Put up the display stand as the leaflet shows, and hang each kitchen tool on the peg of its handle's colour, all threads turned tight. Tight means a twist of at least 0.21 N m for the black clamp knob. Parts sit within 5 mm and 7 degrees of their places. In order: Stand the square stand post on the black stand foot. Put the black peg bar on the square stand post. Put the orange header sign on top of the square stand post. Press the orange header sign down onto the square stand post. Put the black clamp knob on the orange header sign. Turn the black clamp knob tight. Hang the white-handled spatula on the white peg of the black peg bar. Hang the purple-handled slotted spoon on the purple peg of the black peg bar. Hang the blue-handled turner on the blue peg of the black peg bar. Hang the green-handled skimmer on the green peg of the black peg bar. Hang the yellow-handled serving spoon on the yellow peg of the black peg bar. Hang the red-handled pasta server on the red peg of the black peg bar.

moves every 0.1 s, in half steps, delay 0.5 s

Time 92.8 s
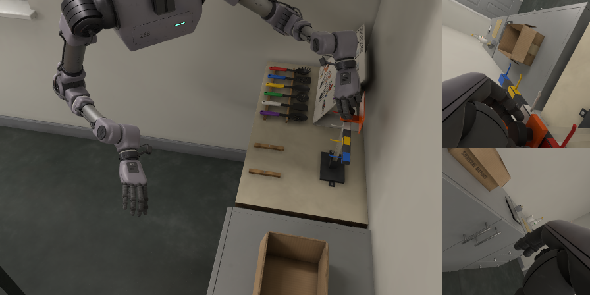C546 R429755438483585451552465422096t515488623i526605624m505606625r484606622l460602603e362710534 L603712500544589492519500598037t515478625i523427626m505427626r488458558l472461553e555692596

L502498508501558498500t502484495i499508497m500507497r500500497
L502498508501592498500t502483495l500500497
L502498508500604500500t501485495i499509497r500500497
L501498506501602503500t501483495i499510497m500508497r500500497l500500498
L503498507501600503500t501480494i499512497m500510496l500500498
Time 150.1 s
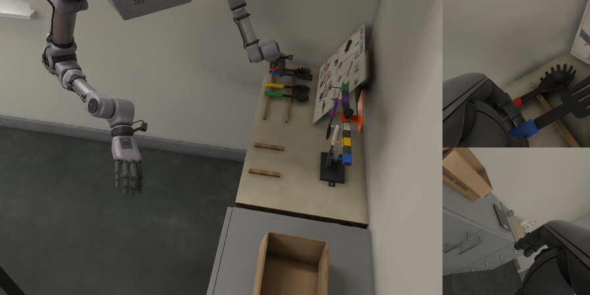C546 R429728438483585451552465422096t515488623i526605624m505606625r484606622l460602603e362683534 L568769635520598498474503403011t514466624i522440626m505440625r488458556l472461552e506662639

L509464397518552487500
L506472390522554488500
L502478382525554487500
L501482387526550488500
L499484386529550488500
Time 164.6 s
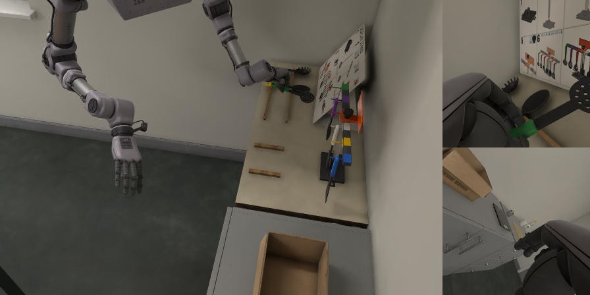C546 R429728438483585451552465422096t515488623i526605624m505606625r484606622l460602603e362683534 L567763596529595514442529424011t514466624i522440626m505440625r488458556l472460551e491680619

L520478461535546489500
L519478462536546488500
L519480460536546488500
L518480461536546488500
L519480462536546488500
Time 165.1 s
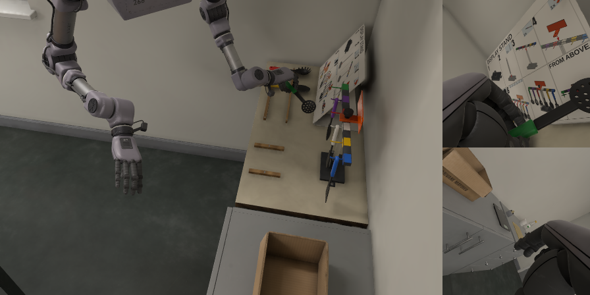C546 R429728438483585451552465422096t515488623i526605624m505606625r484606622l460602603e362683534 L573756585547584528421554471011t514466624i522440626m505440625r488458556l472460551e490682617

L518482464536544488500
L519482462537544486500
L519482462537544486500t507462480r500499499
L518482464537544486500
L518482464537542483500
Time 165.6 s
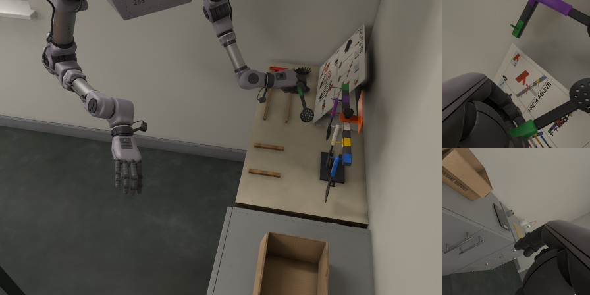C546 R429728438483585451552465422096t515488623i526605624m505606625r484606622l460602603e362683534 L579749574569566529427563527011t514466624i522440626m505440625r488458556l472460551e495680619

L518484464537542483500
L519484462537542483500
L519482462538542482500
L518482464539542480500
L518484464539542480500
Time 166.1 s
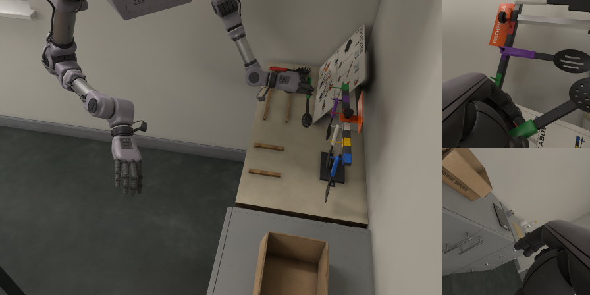C546 R429728438483585451552465422096t515488623i526605624m505606625r484606622l460602603e362683534 L585744564587546518457552574011t515466624i522440626m505440625r488457556l472460551e504676624

L518486469535536482500
L516488472530530483500
L510490480522522488500
L506494490512512493500
hold
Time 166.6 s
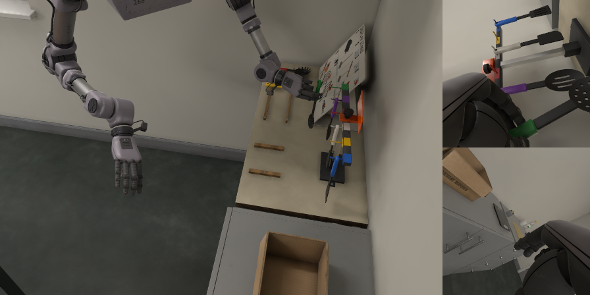C546 R429728438483585451552465422096t515488623i526605624m505606625r484606622l460602603e362683534 L590738552596526495499523597011t515466624i522440626m505440625r488457555l472460551e518670627

L499500497502502501500
hold
hold
L504498500
L507496500500502500500
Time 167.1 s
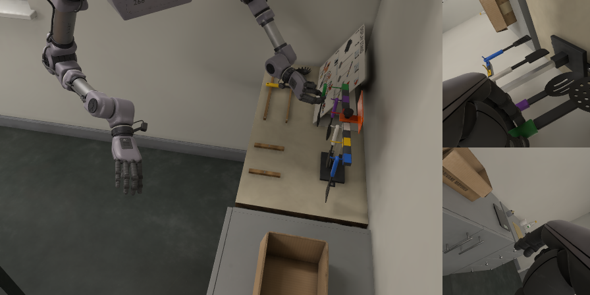C546 R429728438483585451552465422096t515488623i526605624m505606625r484606622l460602603e362683534 L593736546596518479521501598011t515466624i522440626m505440625r488457555l472460551e525666628

L512496500
L514498500500502500500
L515500498
L517500496
L519502496
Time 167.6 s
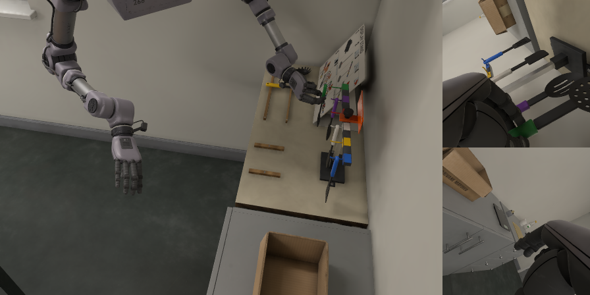C546 R429728438483585451552465422096t515488623i526605624m505606625r484606622l460602603e362683534 L594735546596518479522500598011t515466624i522440626m505440625r488457555l472460551e526666628

L522502495
L522502495
L521502497
L517500496
L511500498
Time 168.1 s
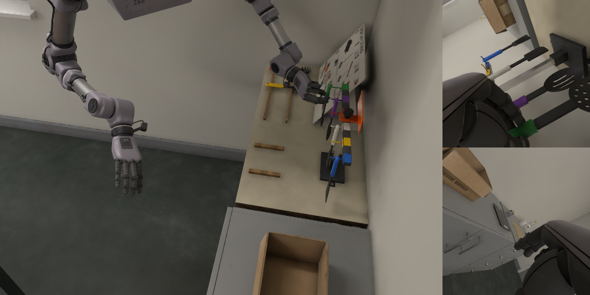C546 R429728438483585451552465422096t515488623i526605624m505606625r484606622l460602603e362683534 L598735546596518477523500597011t515466624i522440626m505440625r488457555l472460551e529666627

hold
hold
hold
L500502500
L498504499t505470487i498518493m500515493
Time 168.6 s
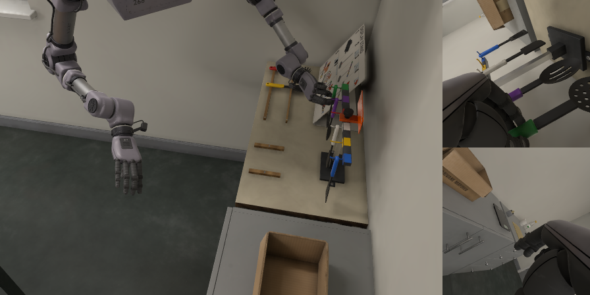C546 R429728438483585451552465422096t515488623i526605624m505606625r484606622l460602603e362683534 L603735545596518477523500597011t515466624i522440626m505440625r488457555l472460551e532666624

Lt502489497i499506498m500505498
Lt500501500i500499500m500499500
hold
Li500499500m500499500
Lt500500499
Lt500502500i500497500m500497500
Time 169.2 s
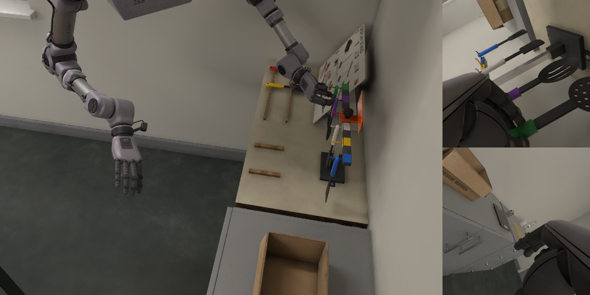C546 R429728438483585451552465422096t515488623i526605624m505606625r484606622l460602603e362683534 L603736544596518477523500597012t515467624i522439626m505440625r488457555l472460551e531667624

Lt500506499i501494499m500493499r500501503l500501502
Lt500506500i500495499r500501505l500501504
Lt500503500i500498500m500498500r500501506l501502505
Lt500502500i500498500m500499500r500501506l500501505
L494500501t500502500i500498500m500499500r500501505l500501504
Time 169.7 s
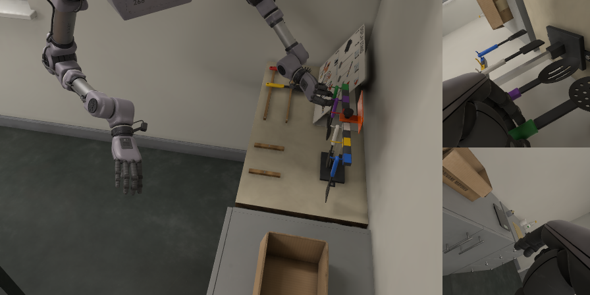C546 R429728438483585451552465422096t515488623i526605624m505606625r484606622l460602603e362683534 L603736544596518477523500597018t515469624i522437626m505437626r488457555l472460551e531666624

L488498504m500498500r500501504
L474496507
L463494510499498502500l500500501
L458496518494494506500
L459498526487486509500
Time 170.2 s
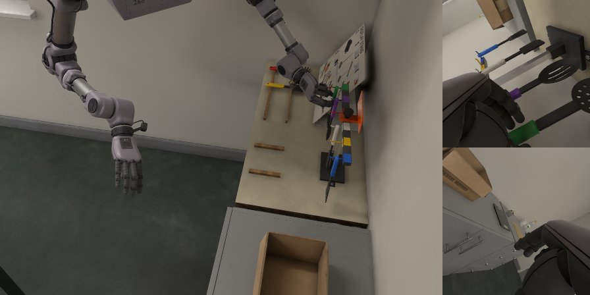C546 R429728438483585451552465422096t515488623i526605624m505606625r484606622l460602603e362683534 L603736545596518477523500597029t515475624i522431625m505431625r489459564l473462558e531666624

L467504533477476514500
L472510539467468519500i500499500
L478512545463462521500
L483512549460458522500
L483514549460456522500
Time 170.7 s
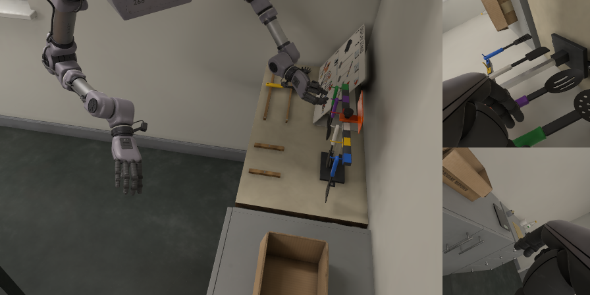C546 R429728438483585451552465422096t515488623i526605624m505606625r484606622l460602603e362683534 L594735549596521482518505598031t515476624i523430625m505430625r489460566l473463559e525665629

L483516549461456520500
L483516549459456519500
L484514551459454519500
L483514549460454517500
L483516549460454517500
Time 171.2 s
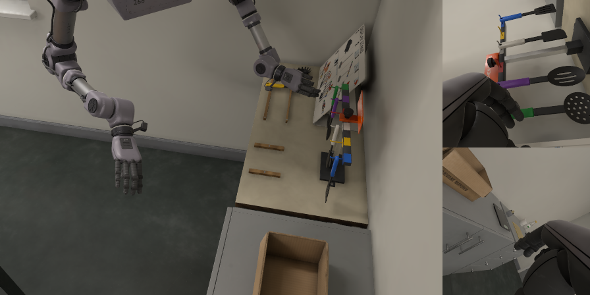C546 R429728438483585451552465422096t515488623i526605624m505606625r484606622l460602603e362683534 L587739562592538506478539589032t515476624i523429625m505430625r489460566l473463560e511670630

L482516550461454516500
L484516551461454516500
L484518551461452513500
L484518551461452513500
L482518550461452513500
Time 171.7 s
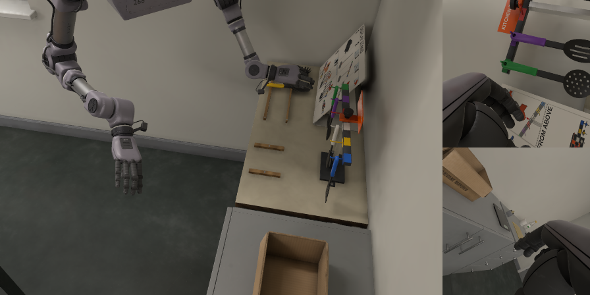C546 R429728438483585451552465422096t515488623i526605624m505606625r484606622l460602603e362683534 L582744576577560523438560551032t515476624i523429625m505430625r489460566l473463560e500674628

L483518553461452513500
L484520551464452512500
L484520551465450511500
L482520550465450511500
L479522551465450511500
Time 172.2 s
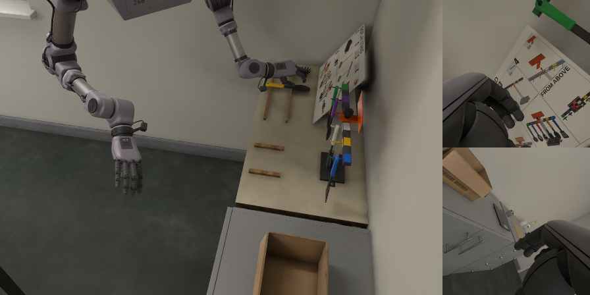C546 R429728438483585451552465422096t515488623i526605624m505606625r484606622l460602603e362683534 L576750591555579526419558494032t515476624i523429625m505430625r489460566l473463560e493674627

L479522551466450512500
L478524553466448512500
L478522553468448513500
L479522548471448512500
L479520544475450513500
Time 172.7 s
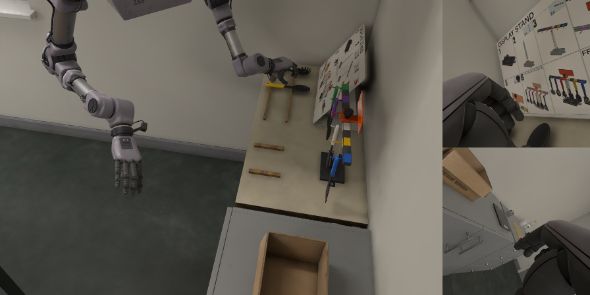C546 R429728438483585451552465422096t515488623i526605624m505606625r484606622l460602603e362683534 L570756605536592517430538440032t515476624i523429625m505430625r489460566l473463560e493672630

L481516538481456511500
L487510527487472509500
L493506515492484505500
L497504505496492502500
hold
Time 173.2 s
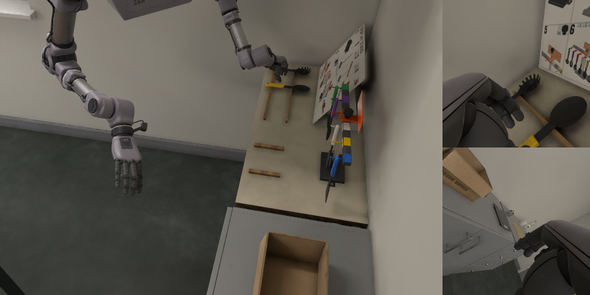C546 R429728438483585451552465422096t515488623i526605624m505606625r484606622l460602603e362683534 L563763618521598502466509406032t515476624i523429625m505430625r489460566l473463560e499666636

hold
hold
L503510499
L504522500
L507536497
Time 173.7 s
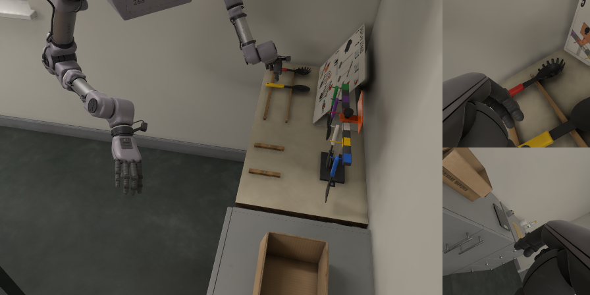C546 R429728438483585451552465422096t515488623i526605624m505606625r484606622l460602603e362683534 L561765622517599497481501402032t515476624i523429625m505430625r489460566l473463560e503663638

L507546497502500501500
L507546497
L506536499i500501500m500501500
L504524500t501498500
R500500500 L503514499t502485497i499508499m500507498r500500498l500500498
Lt500499500i500502500m500501500r500501500l500499500
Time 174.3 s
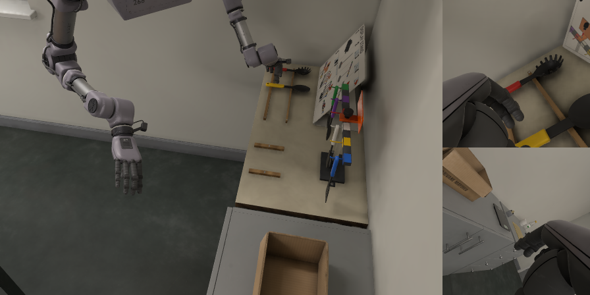C546 R429728438483585451552465422096t515488623i526605624m505606625r484606622l460602603e362683534 L562770622517599498481501402032t515476624i523429625m505430625r489460566l473463560e502669633

Lt500492498i500505499m500504499r500500499l500500499
Lt501485495i499509497m500509497r500500497l500500498
Lt500502501i500502500m500501501r500500501l500500501
Lt500505502i500498501m500498501
Lt501489497i500505499m500505499r500500501l500500501
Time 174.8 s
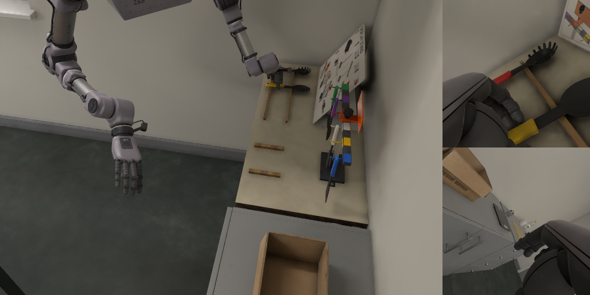C546 R429728438483585451552465422096t515488623i526605624m505606625r484606622l460602603e362683534 L564778621516599498480501402020t516469623i522434625m505434624r489460565l473462559e502674628

Lt503471488i499515495m500515494r500500497l500500497
Lt504465483i498519493m500518492l500500497
Lt504468484i498519493r500500497
Lt504467484i498520493m500518492r500500497l500500498
Ll500500498
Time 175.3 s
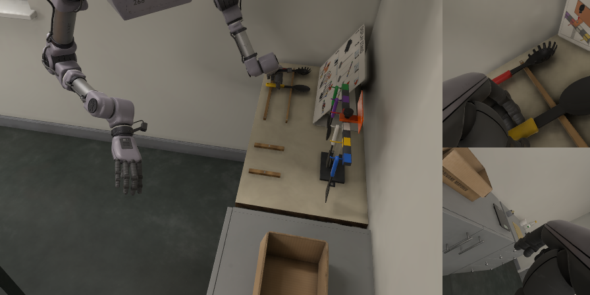C546 R429728438483585451552465422096t515488623i526605624m505606625r484606622l460602603e362683534 L564778621516599498480502402019t515469623i522435625m505435625r489460566l473462559e502674628

Lt505467483r500500497l500500498
Lr500499497l500499498
hold
L500496500r500499498l500499498
L501486498500502500500
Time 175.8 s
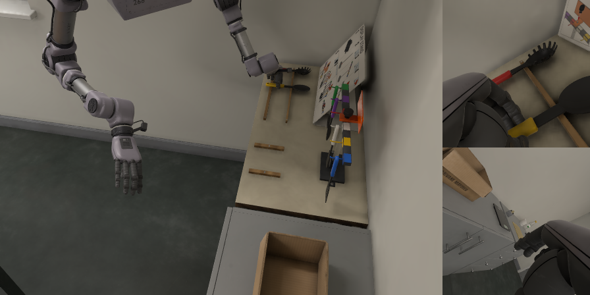C546 R429728438483585451552465422096t515488623i526605624m505606625r484606622l460602603e362683534 L564778621516599498481502402012t515465623i522438625m505438624r489460561l473462556e502674628

L500472496501504498500
L502464489501508498500r500499499l500499499
L506460473503518495500
L507460455505532492500
L506466435508544491500
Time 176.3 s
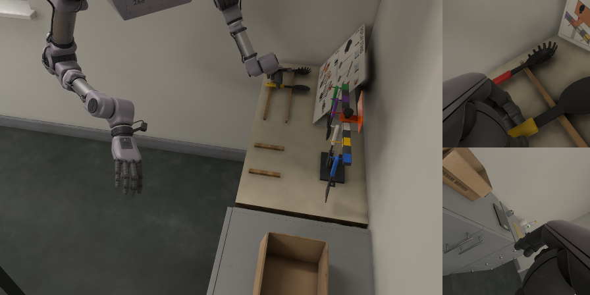C546 R429728438483585451552465422096t515488623i526605624m505606625r484606622l460602603e362683534 L564777621516599498480502402012t515465623i522438625m505438624r488459557l473461553e502673629

L507470422510552488500
L511472412512556484500
L511474412515556484500
L509474411520556484500
L509474408520556484500
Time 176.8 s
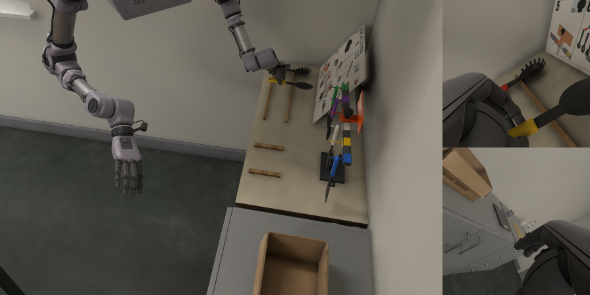C546 R429728438483585451552465422096t515488623i526605624m505606625r484606622l460602603e362683534 L565767614521598498462506408012t515465623i522438625m505438624r488458556l472460551e498670632

L507474407522556483500
L507474407524556482500
L507478407525552483500
L507478407528552482500
L505478406529550481500
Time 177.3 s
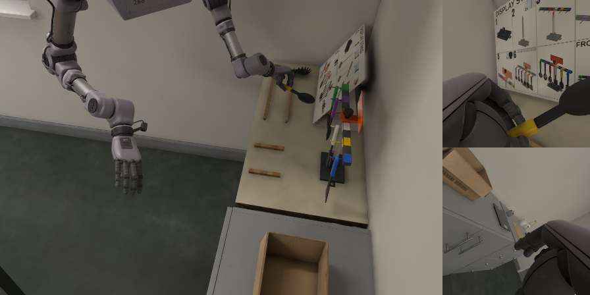C546 R429728438483585451552465422096t515488623i526605624m505606625r484606622l460602603e362683534 L568759590533594500424526441012t515465623i522438625m505438624r488458556l472460551e489675626

L504480405530550479500
L504482405530548479500
L505482406533546478500
L505482406534544477500
L504484405534544477500
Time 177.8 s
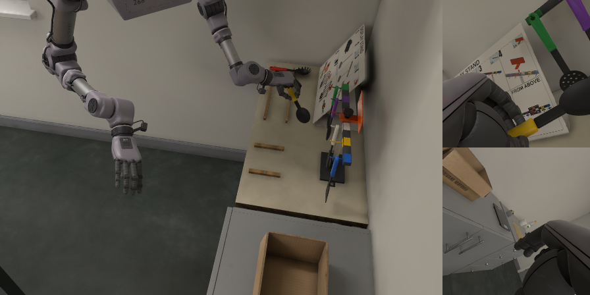C546 R429728438483585451552465422096t515488623i526605624m505606625r484606622l460602603e362683534 L571752564548587503413549494012t515465623i522438625m505438624r488458556l472460551e488680618

L504484405535544475500
L504486408536542473500
L505486406537540472500
L505488406537538472500
L505488406538536470500
